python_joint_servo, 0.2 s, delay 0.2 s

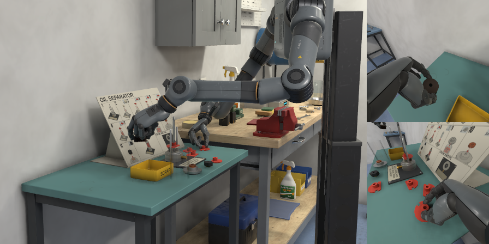R joints 13 58 -64 69 -28 32 114, 427 -252 17, -31 52 -80, 92 38 -11, 5, tips 17 32 124, 25 63 125, 6 44 74, -13 40 66. L joints 7 39 -17 94 26 -47 66, 634 322 174, 22 -45 -86, -85 -53 6, 21, tips 17 -21 123, 26 -72 125, 6 -45 63, -14 -43 56. Torso joints 889. Base. Camera 446 1897 502, 3 -98 -17, -100 -3 0
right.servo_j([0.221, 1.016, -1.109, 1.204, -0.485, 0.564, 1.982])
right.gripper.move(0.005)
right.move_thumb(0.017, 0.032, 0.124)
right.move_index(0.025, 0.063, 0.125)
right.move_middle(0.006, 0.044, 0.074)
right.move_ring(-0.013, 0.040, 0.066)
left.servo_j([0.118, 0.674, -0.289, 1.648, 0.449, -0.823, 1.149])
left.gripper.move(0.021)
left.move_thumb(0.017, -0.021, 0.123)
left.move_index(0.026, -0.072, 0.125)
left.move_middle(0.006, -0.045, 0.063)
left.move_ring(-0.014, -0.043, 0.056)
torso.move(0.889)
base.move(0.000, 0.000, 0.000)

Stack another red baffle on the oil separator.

right.servo_j([0.218, 1.061, -1.107, 1.267, -0.492, 0.547, 2.008])
right.gripper.move(0.000)
right.move_thumb(0.019, 0.045, 0.119)
right.move_index(0.024, 0.048, 0.120)
right.move_middle(0.006, 0.044, 0.070)
right.move_ring(-0.013, 0.040, 0.061)
left.servo_j([0.118, 0.675, -0.288, 1.650, 0.449, -0.823, 1.149])
left.gripper.move(0.006)
left.move_thumb(0.019, -0.034, 0.120)
left.move_index(0.025, -0.060, 0.122)
left.move_ring(-0.013, -0.043, 0.056)
